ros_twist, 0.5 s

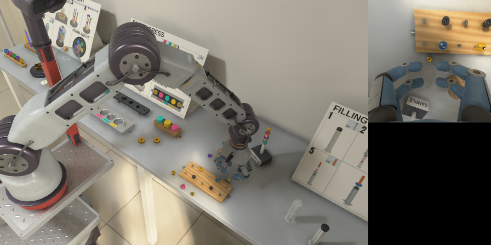R 721 455 832, 0 0 -100, -100 -7 0, 23, tips 18 -20 131, 18 19 131, -18 19 131, -18 -19 130. Camera 965 -155 1697, -43 57 -71, 79 62 2

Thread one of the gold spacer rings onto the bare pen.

twist: {linear: {x: -0.005, y: 0.002, z: -0.064}, angular: {x: 0.02, y: 0.00, z: 0.18}}
gripper: {position: 0.023}
thumb: {thumb_x: 0.000, thumb_y: 0.000, thumb_z: 0.000}
index: {index_x: 0.000, index_y: 0.000, index_z: 0.000}
middle: {middle_x: 0.000, middle_y: 0.000, middle_z: 0.000}
ring: {ring_x: 0.000, ring_y: 0.000, ring_z: 0.000}
